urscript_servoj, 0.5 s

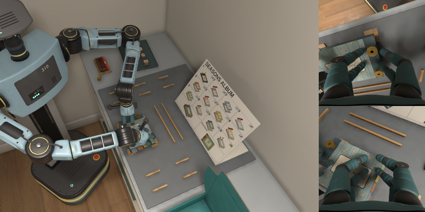R joints 75 1 -88 55 -79 50 -131, 547 157 73, 6 64 -77, 100 -9 0, 17, tips 19 -16 131, 19 17 131, -19 16 131, -19 -16 131. L joints 82 54 -95 117 -99 82 -165, 412 184 64, 0 0 -100, -67 75 0, 33, tips 19 25 131, 19 -25 131, -19 -23 131, -19 23 131. Torso joints 671. Base. Camera 903 -374 1132, -30 53 -79, 84 54 4
servoj([1.3021, 0.0152, -1.5288, 0.9536, -1.3763, 0.8688, -2.2863]) # right
rq_move(217) # right
set_thumb([0.019, -0.016, 0.131]) # right
set_index([0.019, 0.017, 0.131]) # right
set_middle([-0.019, 0.016, 0.131]) # right
set_ring([-0.019, -0.016, 0.131]) # right
servoj([1.4347, 0.9420, -1.6569, 2.0392, -1.7339, 1.4314, -2.8723]) # left
rq_move(179) # left
set_thumb([0.019, 0.025, 0.131]) # left
set_index([0.019, -0.025, 0.131]) # left
set_middle([-0.019, -0.023, 0.131]) # left
set_ring([-0.019, 0.023, 0.131]) # left
set_torso([0.671])
set_base([0.000, 0.000, 0.0000])

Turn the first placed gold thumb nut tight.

servoj([1.2924, 0.0090, -1.5303, 0.9395, -1.3767, 0.8643, -2.2985]) # right
rq_move(216) # right
set_thumb([0.019, -0.016, 0.130]) # right
set_index([0.019, 0.016, 0.132]) # right
set_middle([-0.019, 0.018, 0.132]) # right
set_ring([-0.019, -0.020, 0.133]) # right
servoj([1.3880, 0.9887, -1.6127, 2.0990, -1.7591, 1.4528, -2.0160]) # left
rq_move(178) # left
set_middle([-0.019, -0.024, 0.131]) # left
set_ring([-0.019, 0.024, 0.132]) # left
set_base([0.000, 0.000, 0.0001])
